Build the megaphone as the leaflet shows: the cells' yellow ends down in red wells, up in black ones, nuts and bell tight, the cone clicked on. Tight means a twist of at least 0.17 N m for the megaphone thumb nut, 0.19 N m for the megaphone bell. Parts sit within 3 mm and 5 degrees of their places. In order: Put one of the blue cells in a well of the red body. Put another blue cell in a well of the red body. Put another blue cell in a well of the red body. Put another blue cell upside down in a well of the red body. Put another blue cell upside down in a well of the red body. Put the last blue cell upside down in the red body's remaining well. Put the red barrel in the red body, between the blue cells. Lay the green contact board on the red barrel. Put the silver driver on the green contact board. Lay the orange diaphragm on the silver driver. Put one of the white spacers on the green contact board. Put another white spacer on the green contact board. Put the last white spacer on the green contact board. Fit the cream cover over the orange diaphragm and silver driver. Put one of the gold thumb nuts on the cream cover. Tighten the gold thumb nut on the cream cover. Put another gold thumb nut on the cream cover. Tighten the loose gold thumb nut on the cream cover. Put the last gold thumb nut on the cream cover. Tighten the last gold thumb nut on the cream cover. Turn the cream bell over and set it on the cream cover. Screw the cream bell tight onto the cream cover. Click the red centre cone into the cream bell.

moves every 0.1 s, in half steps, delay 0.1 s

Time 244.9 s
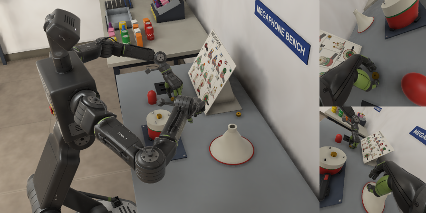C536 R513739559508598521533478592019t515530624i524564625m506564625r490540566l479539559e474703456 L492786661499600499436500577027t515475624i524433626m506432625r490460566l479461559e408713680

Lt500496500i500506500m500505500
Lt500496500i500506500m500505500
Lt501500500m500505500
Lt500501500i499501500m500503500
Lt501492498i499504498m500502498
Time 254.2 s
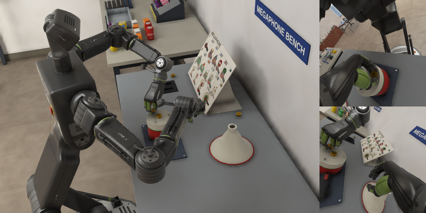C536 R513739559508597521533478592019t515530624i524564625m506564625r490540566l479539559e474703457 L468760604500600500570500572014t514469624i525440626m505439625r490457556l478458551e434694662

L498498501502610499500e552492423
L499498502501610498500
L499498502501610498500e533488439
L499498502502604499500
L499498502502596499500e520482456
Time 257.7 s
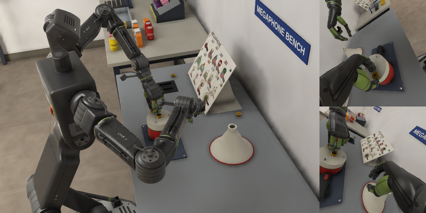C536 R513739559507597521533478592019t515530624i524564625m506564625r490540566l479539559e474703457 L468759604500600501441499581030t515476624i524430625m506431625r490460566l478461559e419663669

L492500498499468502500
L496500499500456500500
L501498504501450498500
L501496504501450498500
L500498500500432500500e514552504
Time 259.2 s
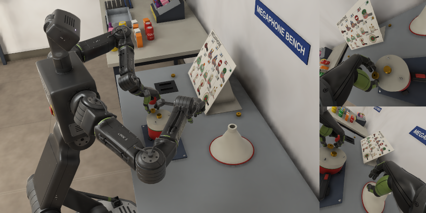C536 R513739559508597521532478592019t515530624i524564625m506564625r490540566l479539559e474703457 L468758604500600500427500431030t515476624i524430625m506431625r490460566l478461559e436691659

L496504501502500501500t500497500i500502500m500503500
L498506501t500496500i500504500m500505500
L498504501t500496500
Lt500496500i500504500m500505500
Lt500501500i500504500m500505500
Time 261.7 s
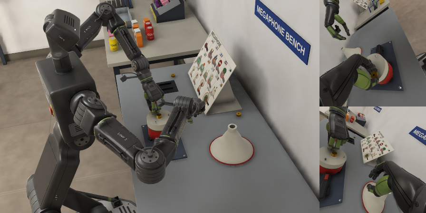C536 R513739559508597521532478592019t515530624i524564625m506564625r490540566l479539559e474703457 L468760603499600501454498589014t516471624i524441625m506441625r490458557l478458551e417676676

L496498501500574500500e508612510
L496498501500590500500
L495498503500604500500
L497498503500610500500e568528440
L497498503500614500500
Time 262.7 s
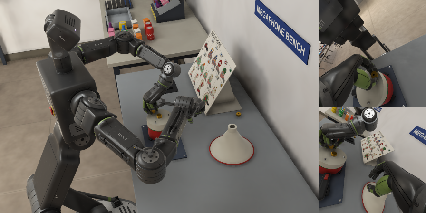C536 R513739559508597521532478592019t515530624i524564625m506564625r490540566l479539559e474703457 L468760604499600499599501517014t516470624i524440625m506441625r490457556l478458551e441694650

L497496503502608499500
L497498503502598499500
L497498503501580498500e511484474
L497496503501560498500
L497498503502536499500
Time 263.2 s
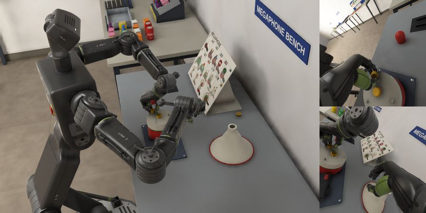C536 R513739559507597521532478592019t515530624i524564625m506564625r490540566l479539559e474702457 L468760604499600500576501435014t516470624i524440625m506441625r490457556l478458551e445690642

L498498501502514501500
Lt499474490
hold
Lt499477492i497513495m500511495
L498496501501496498500t500489497i499506498m500505498
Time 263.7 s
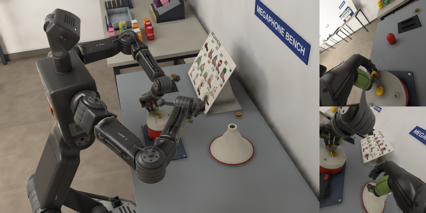C536 R513739559507597521532478592019t515530624i524564625m506564625r490540566l479539559e474703457 L468760604498600501568502427014t515470624i524441625m506441625r490457556l478458551e446690641

L498494501501488498500t501500500i500499500m500499500
L498494501500470500500t501502500i500497500m500498500
L498492501500448500500t501504500i500496500m500496500e495504509
L498492501501424498500t500507499i500491499m500491499r500501502l500501501e493510517
L498496501501404498500t500506500i499493500r500502506l500501503e487516532
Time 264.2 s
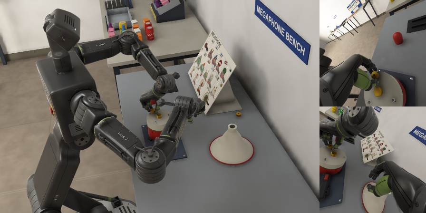C536 R513739559508597521532478592019t515530624i524564625m506564625r490540566l479539559e474703457 L468759604499600501587502450023t516474624i525437625m506437626r490457556l478458551e445691644

L496498501498394499500t499501500m500495500r500501504l500501504
L498498501498392499500m500499500r500502506l501503504e473512555
L496500501500394500500t500497500r500501505l501501504
L496498499500392500500r500502503l501501504e457506567
L496498499501390498500r500500502
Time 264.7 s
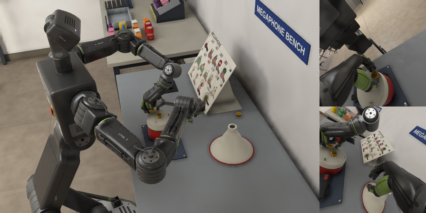C536 R513739559507597521532478592019t515530624i524564625m506564625r490540566l479539559e474703457 L468759604499600501589501545031t515476624i524430626m506430625r490460564l479461557e436694659

L498498501501390498500l500500502e436494576
L498498501499392498500
L498498499499392498500e434476561
L498500499499400498500
L498498499499408498500e457450530
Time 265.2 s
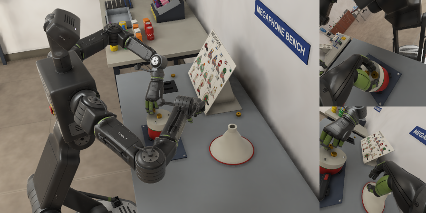C536 R513739559508597521532478592019t515530624i524564625m506564625r490540566l479539559e474702456 L468759604498600501508499600030t515476624i524430626m506430625r490460566l478461560e419689676

L496498499501420498500e475430510
L496496499501440498500
L498496499499456498500e499440487
L498498499498462499500
L498498501500466500500
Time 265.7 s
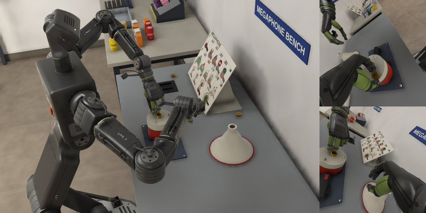C536 R513738558508597521533478592019t515530624i524564625m506564625r490540566l479539559e474703457 L468759604500600501450499586030t515476624i524430626m506430625r490460566l478461560e417672675

L494500500500464500500e504470485
L494500500499462502500
L496498501500458500500
L499496502501456498500
L499498502501452498500
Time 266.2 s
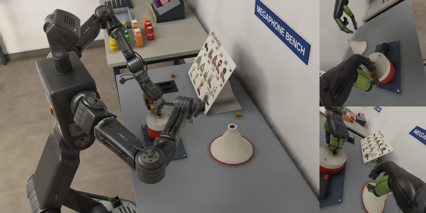C536 R513739559508597521532478592019t515530624i524564625m506564625r490540566l479539559e474703457 L468759604499600501423498563030t515476624i524430626m506430625r490460566l478461560e415675677

L499500502500434500500e512550503
L500498500500410500500
L500498500501396498500e559540460
L498498499502392499500
L498498499502402501500
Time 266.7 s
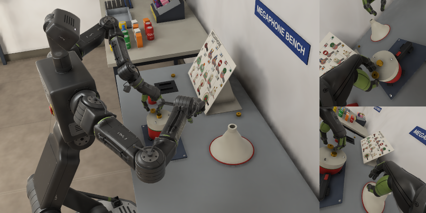C536 R513739559508597521533478592019t515530624i524564625m506564625r490540566l479539559e474703457 L468759604500600501400500492030t515476624i524430626m506430625r490460566l478461560e426687670

L496500501502416501500e558528441
L495500503502436501500
L496500501502456501500
L496500501502478501500
L496498501502492501500
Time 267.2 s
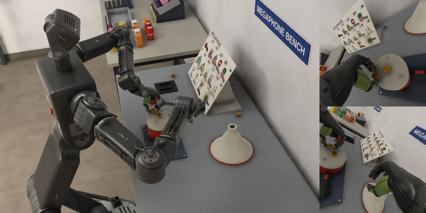C536 R513739559508597521532478592019t515530624i524564625m506564625r490540566l479539559e474703457 L468759604500600501423501436030t515476624i524430626m506430625r490460566l478461560e435693660

hold
hold
L498504501498500501500t500497500i500504500m500503500
L498506501t500496500i500506500m500505500
L498504501i500506500
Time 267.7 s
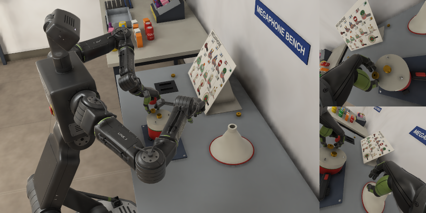C536 R513739559508597521532478592019t515530624i524564625m506564625r490540566l479539559e474703457 L468759604499600501425500434027t515474624i524432626m506432625r490460566l478461560e435693660

Lt500497500i500506500m500505500
Lt500502500i500506500m500505500
L498498499500504500500t500502500i500506500m500505500
L498498499500522500500i500501499m500505500e492488512
L496500501498542499500t500494499i499504498m500502499
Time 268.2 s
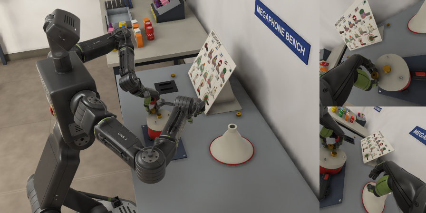C536 R513739559507597521533478592019t515530624i524564625m506564625r490540566l479539559e474703457 L468760604499600501422500437020t515474624i524440626m506439626r490460566l478461560e434692661

L496500501498566499500t501484496i498508497m500506497r500500498l500500498e461472545
L496498499498586499500t502478493i498512496m500509495r500500497l501500497
L496498499498600499500t502477492i498513495m499510495r500500497
L496498499498606499500t502475492i497514495m499511495r500500497l501499497e428470559
L496498499498602499500t502475491i497514495m499512495r500500497e447458533
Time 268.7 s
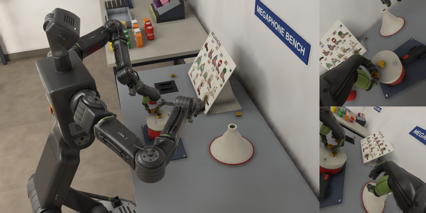C536 R513739559507597521532478592019t515530624i524564625m506564625r490540566l479539559e474703457 L468760604498600501400498505015t516471623i525441625m506440624r490460563l479461557e420685675

L496498499498594499500m500511495r500500497l500500498
L496498499496578499500i497515494r500500497l500500498e489434495
L498498499496552499500
L496496499498536499500i497515494r500499497l500499498
L496496501500532500500e517452467
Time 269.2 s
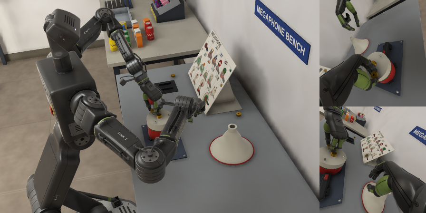C536 R513739559508597521533478592019t515530624i524564625m506564625r490540566l479539559e474703457 L468760603498600500427499569015t515470624i524441625m505440625r490460559l479460553e417670674

L498498501501530498500e511478482
L499498502501534498500r499499499l500499499e496530515
L499498502501540498500
L498498501498546499500
L498498501498548499500r500498499
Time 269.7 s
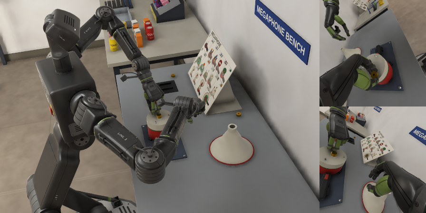C536 R513739559508597521532478592019t515530624i524564625m506564625r490540566l479539559e474703457 L468760603499600500454499589014t515470624i525441625m505441624r490458556l478458551e416678676

L498498501500564500500e509564505
L498498501500584500500
L498498501498598499500e546548467
L498498501498606499500
L498496501501610498500
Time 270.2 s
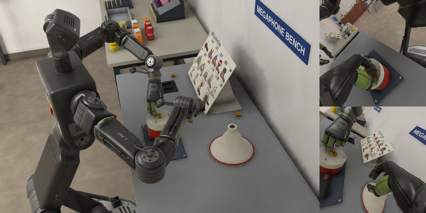C536 R513739559508597521533478592019t515530624i524564625m506564625r490540566l479539559e474703457 L468760603499600499525501597014t516470624i525441625m505441625r490457556l478458551e425692671

L498498501501612498500e565512429
L498498501501612498500
L498496501501612498500e559496419
L498496501502612499500
L497498503502614499500e542488431
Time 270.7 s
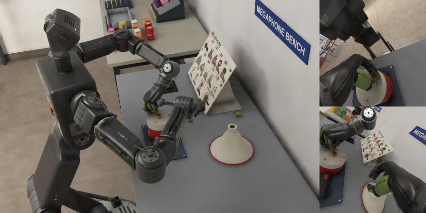C536 R513739559507598521532478592019t515530624i524564625m506564625r490540566l479539559e474703457 L468760603499600499596501528014t516470624i525441625m505441625r490457556l478458551e440694652

L499498504502608499500
L499496502502598499500e521482454
L499496502502582499500
L499496502501562498500t501476491i496516493
L499496502501540498500
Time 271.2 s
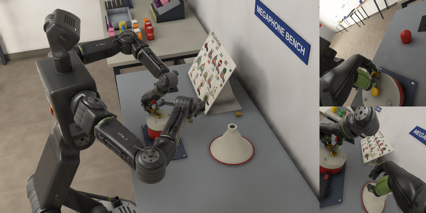C536 R513739559508597521532478592019t515530624i524564625m506564625r490540566l479539559e474703457 L468760604498600500583501444014t516470624i525441625m505441625r490457556l478458551e445690643

hold
L499496502502504499500
hold
hold
L498496501500494500500t501487497i498508498m500505498
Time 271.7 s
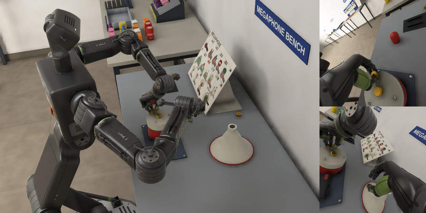C536 R513739559508597521532478592019t515530624i524564625m506564625r490540566l479539559e474703457 L468760604498600500575501434014t515470624i524441625m505440625r490457556l478458551e445690642

L498494501500482500500t501500500i500501500m500501500
L498492499500462500500t500502500i500498500m500498500e496500507
L498492499501442498500t501504499i500496499m500497499e494502513
L498492499500418500500t501506500i500492499m500493499r500501502l500501501e489510524
L496496499500400500500t501504501i499492500m501492500r500504503l500500503e482516543
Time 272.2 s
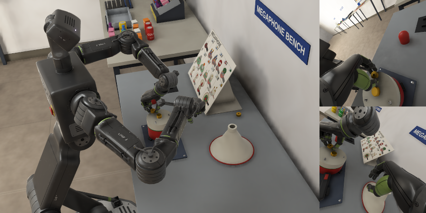C536 R513739559508597521532478592019t515530624i524564625m506564625r490540566l479539559e474703457 L468759604499600500593501464022t515474623i524436625m505437625r490457556l478458551e444691645

L496500501500390500500t500501501m501495501r500501505l500501503
L498498501500390500500i500498500r500501503l501503504e464510565
L495498503499390502500i500501500r500499505l501502504
L496498501500392500500l501501503e450500571
L496498499500390500500r500499503
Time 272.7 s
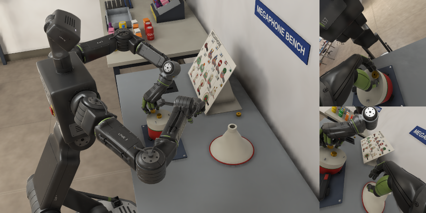C536 R513739559507597521532478592019t515530624i524564625m506564625r490540566l479539559e474703457 L468759604499600500579501561030t515476624i524430625m506430626r490459563l479461557e433693663

L498500499500390500500r500500502l500500502e435490569
L498500501500390500500
L498498501501392498500e439460550
L496498499499406498500r500501501
L496498499499422498500e475428508
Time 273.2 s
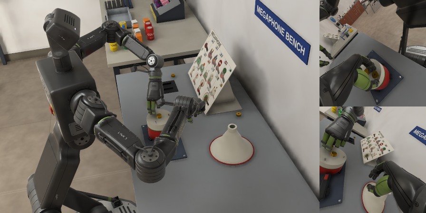C536 R513739559507598521533478592019t515530624i524564625m506564625r490540566l479539559e474703457 L468759604498600501490499599030t515476624i523431625m506430626r490459565l478461559e417686677

L498498499501432498500
L498498499500450500500
L496498499498468499500
L496498501500478500500
L497498503500478500500
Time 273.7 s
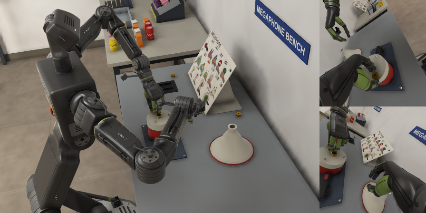C536 R513739558507597521533478592019t515530624i524564625m506564625r490540566l479539559e474703457 L468759603499600500445500583030t515476624i523431625m506430626r490460566l478461559e418666671

L496498501500480500500e519442453
L493500496499482502500
L492500498499474502500
L496500505502452501500
L500498506502436499500
